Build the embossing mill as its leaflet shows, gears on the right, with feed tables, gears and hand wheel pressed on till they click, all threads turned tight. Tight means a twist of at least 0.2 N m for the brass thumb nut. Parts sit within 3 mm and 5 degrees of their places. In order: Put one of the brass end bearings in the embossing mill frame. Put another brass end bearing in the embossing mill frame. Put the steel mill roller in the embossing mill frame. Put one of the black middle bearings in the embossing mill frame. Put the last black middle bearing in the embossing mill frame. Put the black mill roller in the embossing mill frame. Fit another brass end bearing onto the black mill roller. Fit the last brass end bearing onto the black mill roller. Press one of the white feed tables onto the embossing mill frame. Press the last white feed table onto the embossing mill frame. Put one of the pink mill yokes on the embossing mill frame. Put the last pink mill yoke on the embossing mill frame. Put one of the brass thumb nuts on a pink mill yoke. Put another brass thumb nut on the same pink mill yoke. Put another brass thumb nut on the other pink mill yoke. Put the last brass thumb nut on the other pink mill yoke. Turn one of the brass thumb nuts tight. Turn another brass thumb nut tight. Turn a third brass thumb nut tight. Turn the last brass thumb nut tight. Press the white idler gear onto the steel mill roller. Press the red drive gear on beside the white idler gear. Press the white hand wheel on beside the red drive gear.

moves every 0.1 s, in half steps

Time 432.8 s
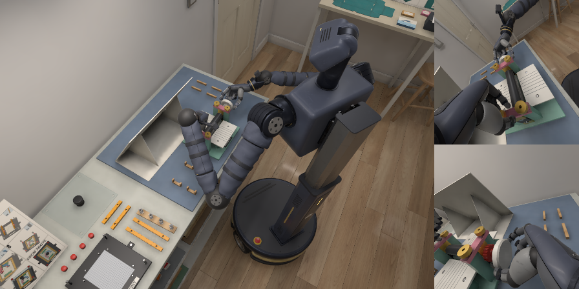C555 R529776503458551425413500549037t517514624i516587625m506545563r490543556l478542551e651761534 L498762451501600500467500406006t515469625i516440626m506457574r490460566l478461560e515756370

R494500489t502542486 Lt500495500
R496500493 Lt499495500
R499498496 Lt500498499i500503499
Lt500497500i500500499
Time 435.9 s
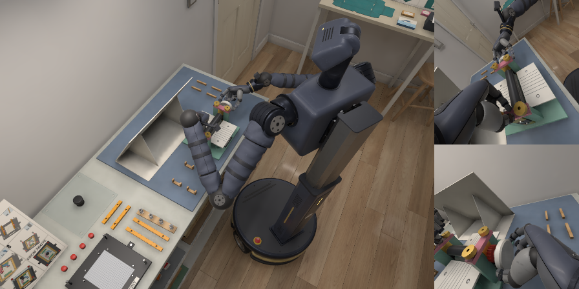C555 R528776500457551426413499550036t511515624i513588624m506545563r490543556l478542551e648763532 L499764452498600501467500406000t514465625i517448623m506456567r490459559l478460554e517757369

R487504481 L495538491t503474490i503515494m500500497r500499497l500499498
R490506489 Lt503472489i503517493m500500497r500499498l500499498
R494506494 Lm500499498
R495506497 Lt504478491i499508496r500499499
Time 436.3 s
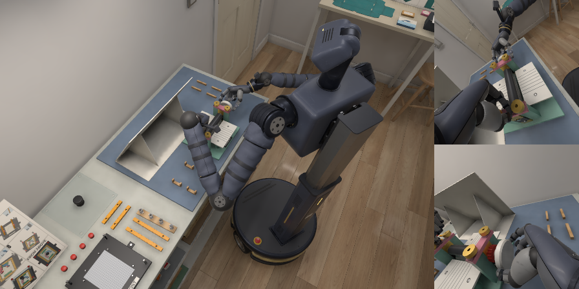C555 R528776500457551425413499549036t512516624i512589624m506545563r490543556l478542551e649763532 L499764450499600500467500406000t511460623i519455621m506456563r490458557l478458551e518757369

R497506503 Lt505481493i500507497m500499499r500499499
R498504507 L493534504t506482494i501505498
R498504507 Lt506483494i501504498r499499499
Lt506484494
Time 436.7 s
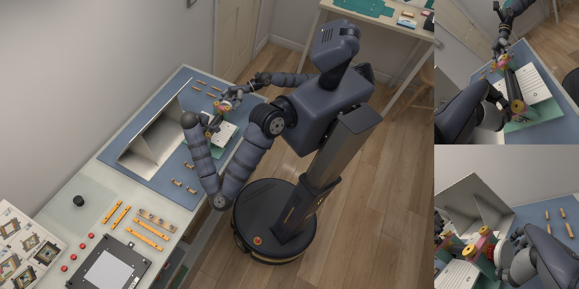C555 R529776501458551425413499549036t514516624i512589624m506545563r490543556l478542551e649762533 L499764450499600500467500406000t511460623i519454621m506455563r490457556l478458551e517757369

Rt503542486 Lt505485495i500503499
Lt505483494i500505498
R495504504 Lt506481493i501507497 B500500500
hold
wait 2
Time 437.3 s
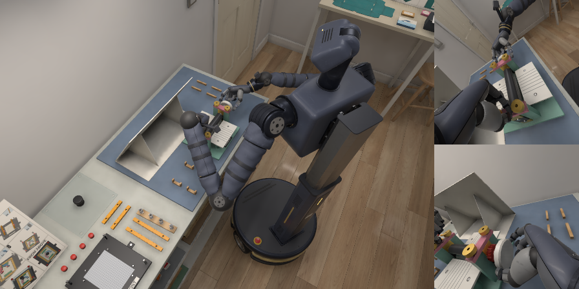C555 R529776501458551425413499549036t513516624i513589624m506545563r490543556l478542551e649762533 L499764450498600500467500406000t512460623i520454621m506455563r489457556l478458551e517757369

R495504504
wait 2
Lt505482493i501506497
Rt502539488i508450488
Rt500520496i503474498 L495526504t504486494i500503498m500500501r500500501
R495504504t501500500i501500500 L497516505t503500499i497492502m500501505l500501501
